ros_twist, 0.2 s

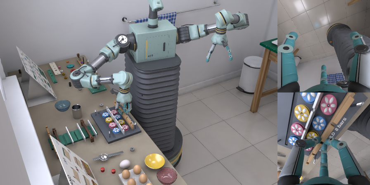R 356 -297 68, 1 -5 -100, -17 98 -5, 3, tips 0 -16 146, 5 4 146, -5 4 145. L 359 289 354, 0 0 -100, 34 -94 0, 142, tips 0 82 147, 71 -41 147, -71 -41 147. Base. Camera 1765 -642 1200, -79 25 -56, 30 95 -1

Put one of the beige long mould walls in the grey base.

right_twist: {linear: {x: -0.008, y: -0.001, z: -0.056}, angular: {x: 0.43, y: 0.04, z: 0.00}}
right_gripper: {position: 0.010}
right_thumb: {thumb_x: 0.000, thumb_y: 0.000, thumb_z: 0.000}
right_index: {index_x: 0.000, index_y: 0.000, index_z: 0.000}
right_middle: {middle_x: 0.000, middle_y: 0.000, middle_z: 0.000}
left_twist: {linear: {x: 0.000, y: 0.000, z: 0.000}, angular: {x: 0.00, y: 0.00, z: 0.00}}
left_gripper: {position: 0.142}
left_thumb: {thumb_x: 0.000, thumb_y: 0.000, thumb_z: 0.000}
left_index: {index_x: 0.000, index_y: 0.000, index_z: 0.000}
left_middle: {middle_x: 0.000, middle_y: 0.000, middle_z: 0.000}
cmd_vel: {linear: {x: 0.000, y: 0.000}, angular: {z: 0.00}}
